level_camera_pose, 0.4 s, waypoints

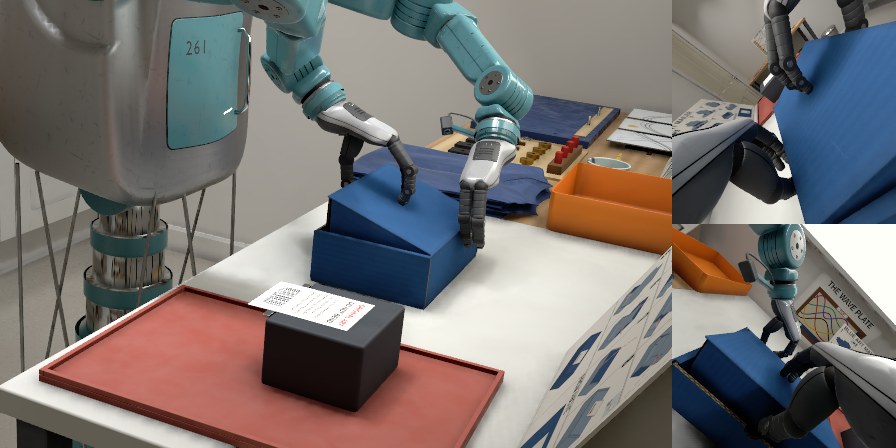R 93 377 1258, 19 98 -9, 89 -21 -40, 64, tips 15 9 124, 21 86 125, 4 90 125. L 237 421 1241, 7 99 -11, 32 8 94, 22, tips 15 -29 124, 21 -65 125, 4 -65 125. Base. Camera 1281, 3 32 95, 100 -9 0
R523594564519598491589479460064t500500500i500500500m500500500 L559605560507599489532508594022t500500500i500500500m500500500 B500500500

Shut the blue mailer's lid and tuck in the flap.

R521595566499600501591501459047t500511500i500493500m500493500 Lt501500500i500500501
